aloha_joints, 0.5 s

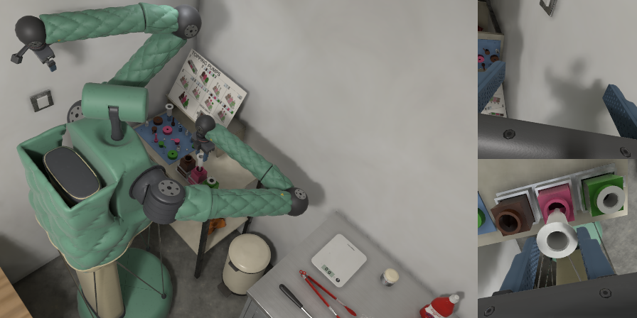R joints 74 32 -82 136 -100 99 -78, 473 -9 221, 0 0 -100, 0 -100 0, 43. L joints 134 -14 9 137 -149 -96 -158, 7 362 749, 23 51 -83, -12 86 50, 110. Torso joints 757. Base. Camera -418 -879 1713, 52 38 -76, 72 -68 15
[2.331, -0.241, 0.161, 2.392, -2.593, -1.668, -2.764, 1.00, 1.290, 0.560, -1.431, 2.367, -1.751, 1.732, -1.362, 0.39, 0.757, 0.000, 0.000, 0.000]

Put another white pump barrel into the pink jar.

[2.331, -0.241, 0.161, 2.393, -2.593, -1.667, -2.764, 1.00, 1.208, 0.571, -1.515, 2.339, -1.895, 1.679, -1.397, 0.35, 0.757, 0.000, 0.000, 0.000]
